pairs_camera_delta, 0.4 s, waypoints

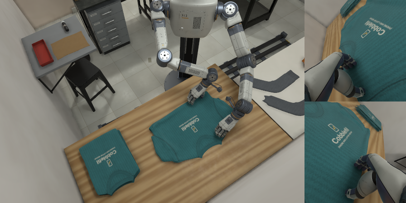R 311 -10 1472, 7 49 87, -85 49 -21, 71, tips 15 4 125, 21 90 125, 4 90 126, -12 90 121, -27 92 108. L 449 176 1353, 11 54 83, 85 -49 21, 70, tips 15 -4 124, 21 -89 126, 4 -90 126, -13 -90 121, -27 -89 109. Base. Camera 1322, -9 -49 -87

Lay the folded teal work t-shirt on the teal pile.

R: position x=+1 y=+4 z=+7 rotation rx=-0.1 ry=+0.1 rz=+0.0 grip=+1 thumb thumb_x=+0 thumb_y=+0 thumb_z=+0 index index_x=+0 index_y=+0 index_z=+0 middle middle_x=+0 middle_y=+0 middle_z=+0 ring ring_x=+0 ring_y=+0 ring_z=+0 little little_x=-1 little_y=+0 little_z=+0 | L: position x=+1 y=+4 z=+7 grip=+1 thumb thumb_x=+0 thumb_y=+0 thumb_z=+0 index index_x=+0 index_y=+0 index_z=+0 middle middle_x=+0 middle_y=+0 middle_z=-1 ring ring_x=+0 ring_y=+0 ring_z=+0 little little_x=-1 little_y=-3 little_z=-1 | base forward=+0 left=+0 turn_left=+0.0
